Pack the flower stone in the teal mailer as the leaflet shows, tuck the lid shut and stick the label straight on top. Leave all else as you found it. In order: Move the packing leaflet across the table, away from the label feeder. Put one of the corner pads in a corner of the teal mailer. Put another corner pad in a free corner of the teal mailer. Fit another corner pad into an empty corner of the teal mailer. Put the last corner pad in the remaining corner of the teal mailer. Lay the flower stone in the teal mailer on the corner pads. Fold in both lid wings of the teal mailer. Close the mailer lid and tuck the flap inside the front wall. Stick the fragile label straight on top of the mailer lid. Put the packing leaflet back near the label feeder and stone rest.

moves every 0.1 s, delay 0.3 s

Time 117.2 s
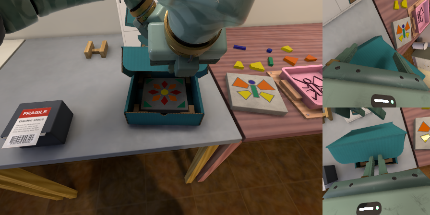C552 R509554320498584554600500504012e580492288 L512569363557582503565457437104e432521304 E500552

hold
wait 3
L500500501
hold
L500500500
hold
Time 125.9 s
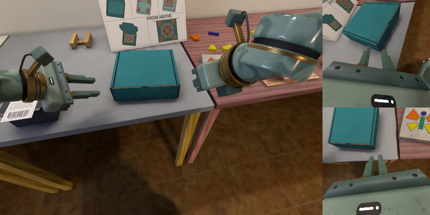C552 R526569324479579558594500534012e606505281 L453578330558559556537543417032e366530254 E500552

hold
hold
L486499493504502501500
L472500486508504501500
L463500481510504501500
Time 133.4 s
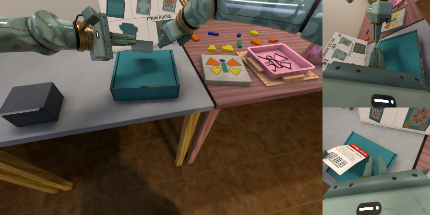C552 R502573379452575546570500571012e578525302 L480561363578535551509575434000e387523285 E500552

L500521490500501500500
L500520489500501501500
L501521490
L501519492500501501500
L500512495500501501500
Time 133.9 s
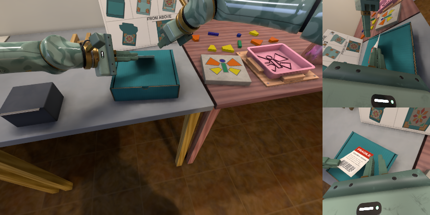C552 R502573379452575546570500571012e578525302 L481575358579536550508574434000e386532285 E500552

hold
hold
hold
R485505497501500500513
R470512495
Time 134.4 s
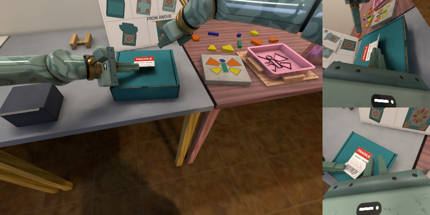C552 R502573379452575546570500571012e578525302 L481581356579537549506575434000e385535285 E500552

R463516494500500500500
R466516494
R477514495
R489512497
R496512497
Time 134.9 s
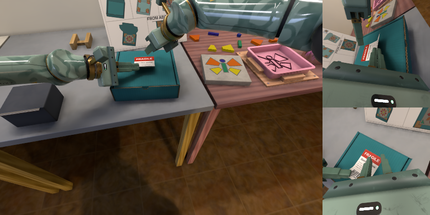C552 R489579377452574547570500572025e570527304 L481580356579537549506575434000e385535285 E500552

R499511497
R500506498
hold
R500502500
hold
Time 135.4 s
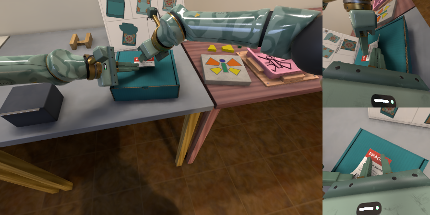C552 R484585376452574547570500572025e565531305 L481580356579537549506575434000e385535285 E500552

L500500499500500500516
hold
hold
hold
L498498499
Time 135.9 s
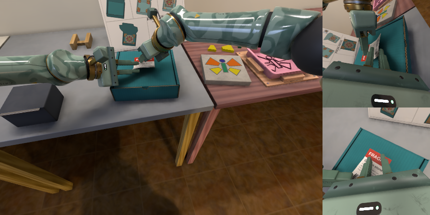C552 R484585376452574547570500572025e565531305 L481581356579537549506575434016e385535285 E500552

L491495494
L486493487499500501500
L493495479498498503500
L504499472496495506514
L511503467495492509500
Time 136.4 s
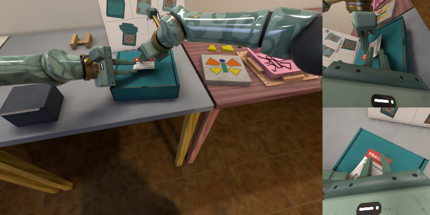C552 R484585376452574547570500572025e565531305 L478579354579537549506574434016e384534283 E500552

L510506469495491510500e535441507
L505516481496493509500e523476508
L503524493497496505500e512505512
L502522500e502517510
L501515502500500501500e498516507
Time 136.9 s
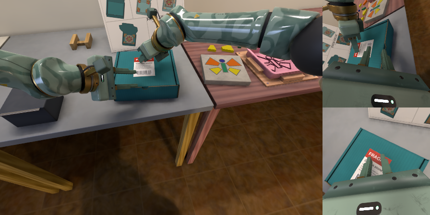C552 R484585376452574547570500572026e565531305 L480580339567550554504570429030e392508283 E500552

L499508502e497510502
hold
hold
R500502498
R501502491
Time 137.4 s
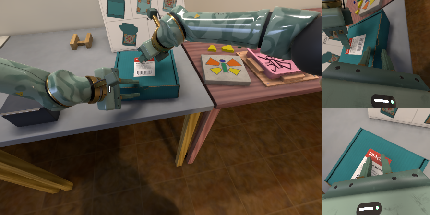C552 R484585376452574547570500571026e565531305 L481589339565553555504570428030e394513287 E500552

R501503483 L500502501
R502503479
R502503479 L500503501
R502503479
R502503478
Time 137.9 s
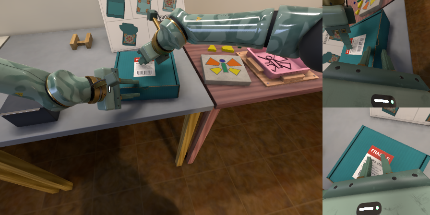C552 R484585372452573548570499572026e567529305 L481589339565553555504570429030e393513287 E500552

R502503478
R502504479
R502503479
R502503479
R501503486498500499500
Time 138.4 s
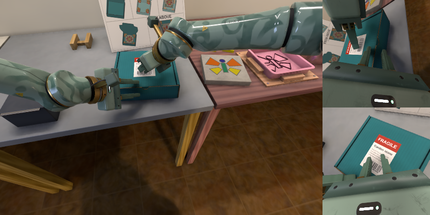C552 R485585361452573548570499571026e573526303 L481589339565553555504570429031e393513287 E500552

hold
hold
hold
R502490494e499501501 L499488498498500499500e496493493
R505478490e508484495 L497474495497499497505e490486486
R515472489500502501500 L492468498496499492500
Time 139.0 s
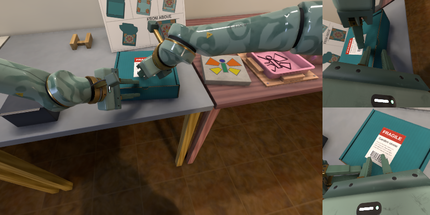C552 R486585355452574548570499571026e576524303 L481589339565553555504570429031e393513287 E500552

R526477488500504501500 L486473503493499487500
R533485490500504500500 L483480509492499484500
R537490492501504500500 L482484511492499484500
R539491491501505501500 L481486511492499484500
R539491490501505501540e533494481 L482486512491499483500
